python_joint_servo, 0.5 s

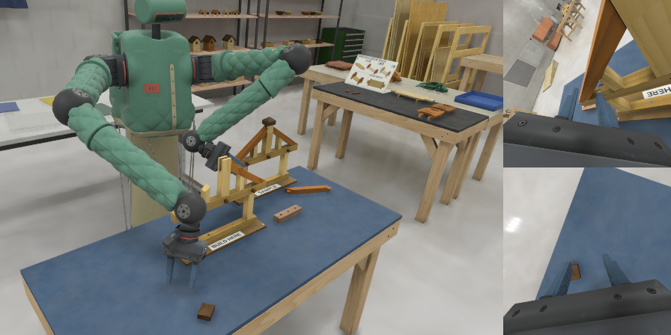R joints 94 16 -119 59 -93 65 83, 1059 -146 883, 27 -20 -94, -60 -80 0, 56. L joints 110 22 -134 129 -128 113 92, 653 186 992, 61 70 -38, 9 -54 -84, 33. Torso joints 697. Base. Camera 1867 -350 1651, -81 39 -44, 40 91 8
right.servo_j([1.633, 0.286, -2.069, 1.023, -1.630, 1.127, 1.452])
right.gripper.move(0.056)
left.servo_j([1.921, 0.392, -2.340, 2.254, -2.226, 1.973, 1.597])
left.gripper.move(0.033)
torso.move(0.697)
base.move(0.000, 0.000, 0.000)

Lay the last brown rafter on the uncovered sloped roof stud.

right.servo_j([1.632, 0.285, -2.069, 1.021, -1.630, 1.127, 1.451])
left.servo_j([2.095, 0.642, -2.289, 2.378, -2.093, 1.620, 1.057])
left.gripper.move(0.041)
